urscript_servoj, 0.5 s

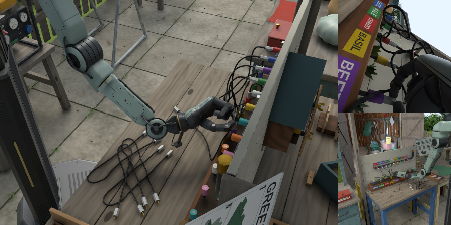R joints 51 20 44 -54 57 -27, 623 -423 155, 74 -68 0, 64 70 32, 0, tips 14 46 129, 30 64 132, 8 53 84, -13 49 75. Torso joints 822. Base. Camera 163 -1175 980, 21 70 -68, 96 -29 0
servoj([0.8879, 0.3485, 0.7618, -0.9490, 0.9883, -0.4709])
rq_move(255)
set_thumb([0.014, 0.046, 0.129])
set_index([0.030, 0.064, 0.132])
set_middle([0.008, 0.053, 0.084])
set_ring([-0.013, 0.049, 0.075])
set_torso([0.822])
set_base([0.000, 0.000, 0.0000])

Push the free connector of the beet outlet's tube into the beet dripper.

servoj([0.8889, 0.3584, 0.7189, -0.9401, 0.9995, -0.4960])
set_thumb([0.023, 0.058, 0.123])
set_index([0.028, 0.049, 0.123])
set_middle([0.008, 0.053, 0.083])
set_ring([-0.013, 0.049, 0.074])
set_base([0.000, 0.000, 0.0004])
